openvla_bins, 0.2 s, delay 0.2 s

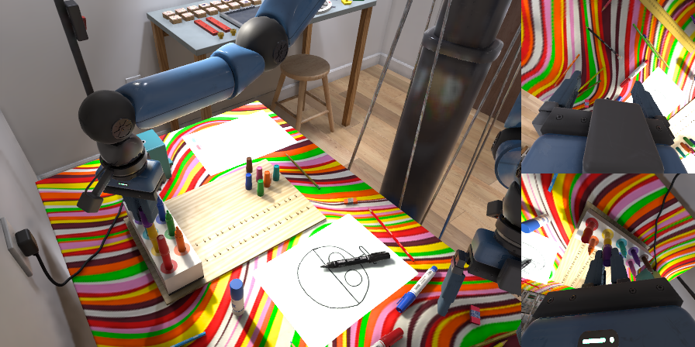R -212 71 697, 1 68 74, -98 -14 15, 15. L 313 204 531, -15 91 40, -91 -29 31, 94. Base. Camera 711, 0 -74 -67

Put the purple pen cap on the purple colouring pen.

129 122 130 120 126 130 15 128 128 128 128 128 128 255 128 128 128
